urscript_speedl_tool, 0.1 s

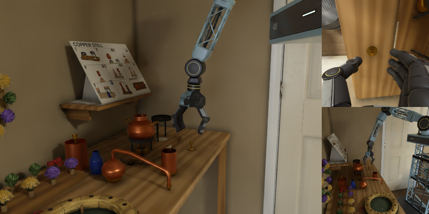R 129 323 1207, -8 100 3, -88 -9 46, 74, tips 0 -49 176, 30 47 178, 0 48 178, -30 48 177. Camera 1227, 0 18 98, 100 2 0

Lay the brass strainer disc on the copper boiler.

speedl(in_tool([0.010, -0.014, 0.085, 0.00, 0.00, 0.00]), a=5)
rq_move(131)
set_thumb([0.000, 0.000, 0.000])
set_index([0.000, 0.000, 0.000])
set_middle([0.000, 0.000, 0.000])
set_ring([0.000, 0.000, 0.000])
